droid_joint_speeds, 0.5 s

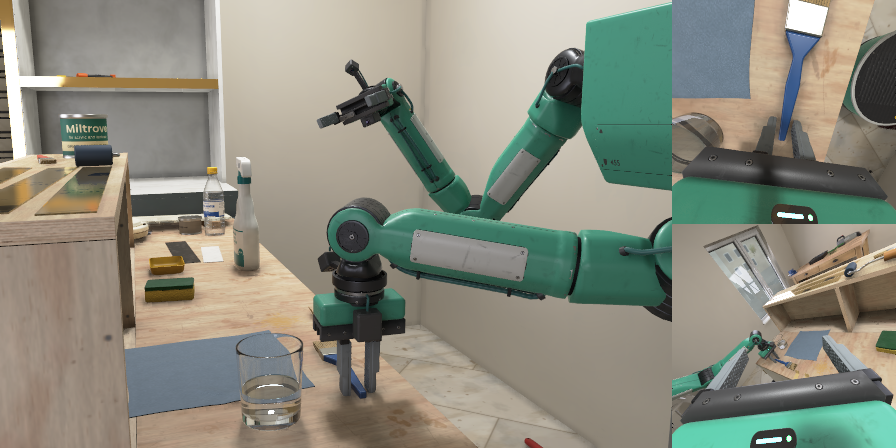R joints 15 32 29 119 -91 79 -8, 544 -378 373, 70 69 -17, 61 -71 -35, 110. L joints 49 10 -45 64 -139 96 -59, 696 97 13, 0 -6 -100, -100 5 0, 23. Torso joints 676. Camera 957 794 351, -31 -94 -17, -95 32 -1

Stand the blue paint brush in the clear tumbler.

[0.00, 0.00, 0.00, 0.00, 0.00, 0.00, -0.01, 0.09, 0.05, 0.02, -0.01, 0.08, 0.02, 0.09, 0.03, 1.00, 0.000]
